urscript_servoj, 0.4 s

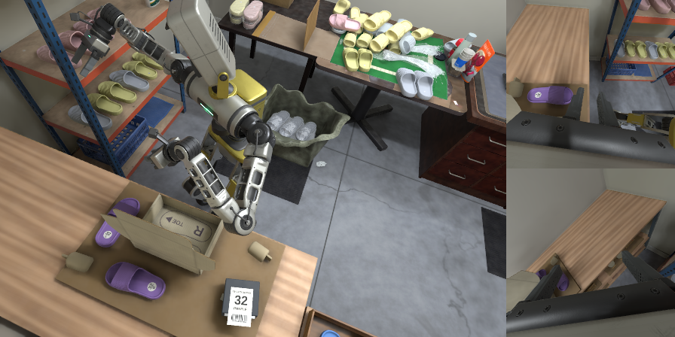R joints 23 83 31 126 87 -94 -133, 376 -376 1217, 79 2 -61, -13 -97 -21, 110. L joints 62 34 -39 131 -101 84 7, 365 14 1090, 27 -70 -66, -96 -27 -10, 26. Torso joints 395. Base. Camera 585 617 1912, -45 -34 -82, -72 68 11
servoj([0.4081, 1.4505, 0.5341, 2.2043, 1.5233, -1.6452, -2.3240]) # right
rq_move(0) # right
servoj([1.0769, 0.5876, -0.6840, 2.2880, -1.7605, 1.4631, 0.1138]) # left
rq_move(196) # left
set_torso([0.395])
set_base([0.000, 0.000, 0.0000])

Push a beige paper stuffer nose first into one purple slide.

servoj([0.4082, 1.4506, 0.5341, 2.2076, 1.5234, -1.6443, -2.3208]) # right
servoj([1.0758, 0.5908, -0.6814, 2.2865, -1.7571, 1.4627, 0.1097]) # left
set_base([0.000, 0.000, 0.2345])
